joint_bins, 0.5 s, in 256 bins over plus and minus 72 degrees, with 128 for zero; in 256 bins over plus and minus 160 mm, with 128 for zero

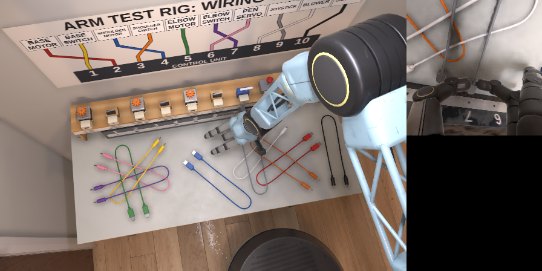R joints -7 63 2 109 -15 -4 -75, 677 111 23, 20 8 -98, -15 99 5, 11, tips 0 -19 158, 30 111 169, 0 15 160, -30 109 169. Torso joints 766. Base. Camera 362 338 1157, 28 -8 -96, -27 -96 0

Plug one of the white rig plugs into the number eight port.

124 122 131 141 118 122 109 0 128 123 131 128 123 130 128 134 133 128 121 132 128 128 128 128
